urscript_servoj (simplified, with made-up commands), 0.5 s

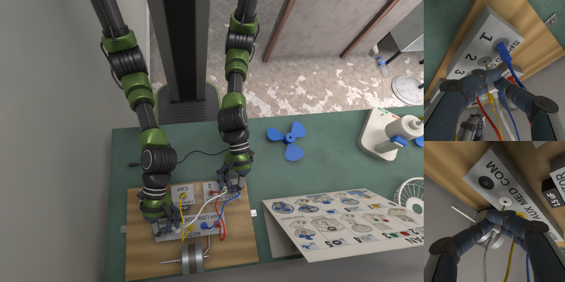R joints -14 19 79 137 42 79, 749 -98 92, 58 20 -79, -70 62 -35, 0, tips 0 -9 143, 12 -1 144, -12 14 147. L joints -14 3 100 148 43 68, 647 98 89, 54 -27 -80, 77 55 33, 0, tips 0 8 143, 12 0 144, -12 -14 148. Torso joints 614. Base. Camera 718 -8 776, -33 10 -94, 13 99 6
right: servoj([-0.2447, 0.3352, 1.3792, 2.3935, 0.7334, 1.3835])
right: rq_move(255)
right: set_thumb([0.000, -0.009, 0.143])
right: set_index([0.012, -0.001, 0.144])
right: set_middle([-0.012, 0.014, 0.147])
left: servoj([-0.2522, 0.0609, 1.7395, 2.5778, 0.7480, 1.1848])
left: rq_move(255)
left: set_thumb([0.000, 0.008, 0.143])
left: set_index([0.012, 0.000, 0.144])
left: set_middle([-0.012, -0.014, 0.148])
set_torso([0.614])
set_base([0.000, 0.000, 0.0000])

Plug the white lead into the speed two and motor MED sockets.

right: servoj([-0.2506, 0.3593, 1.3021, 2.3456, 0.6993, 1.4458])
right: set_thumb([0.000, -0.003, 0.142])
right: set_index([0.012, -0.003, 0.142])
right: set_middle([-0.012, 0.002, 0.142])
left: servoj([-0.2651, 0.0798, 1.6761, 2.5379, 0.7162, 1.2395])
left: set_thumb([0.000, 0.001, 0.140])
left: set_index([0.012, 0.002, 0.143])
left: set_middle([-0.012, -0.003, 0.143])
set_base([0.000, 0.000, 0.0002])
